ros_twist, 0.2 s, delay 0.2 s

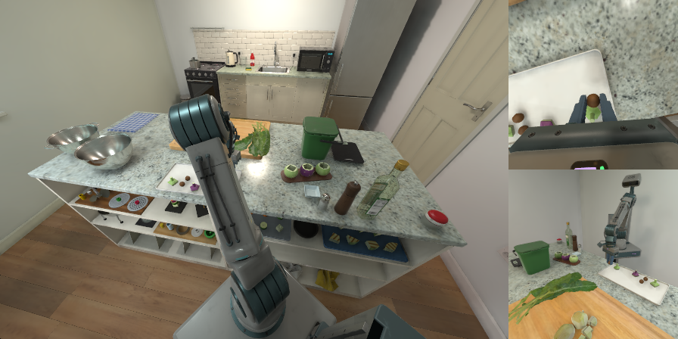R 505 -255 78, 0 0 -100, -91 -42 0, 24. Base. Head -45 42. Camera -17 91 638, 53 -52 -67, -70 -71 0

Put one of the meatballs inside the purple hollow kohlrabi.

twist: {linear: {x: -0.120, y: -0.215, z: 0.021}, angular: {x: 0.01, y: 0.00, z: 0.07}}
gripper: {position: 0.023}
cmd_vel: {linear: {x: 0.000, y: 0.000}, angular: {z: 0.00}}
head: {pan: 0.00, tilt: 0.00}
